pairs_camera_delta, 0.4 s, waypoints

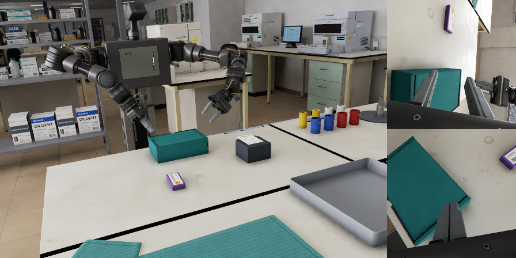R -190 2 1439, 62 76 17, -14 32 -94, 0. L 67 -59 1471, -60 70 -39, -64 -71 -29, 44. Base. Camera 587, -6 -95 -31

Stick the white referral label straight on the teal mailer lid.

R: position x=-3 y=+1 z=-4 rotation rx=+0.0 ry=-0.5 rz=-0.1 grip=+5 | L: position x=+83 y=-13 z=+26 rotation rx=-0.6 ry=-27.0 rz=+7.4 | base forward=+0 left=+0 turn_left=+0.0
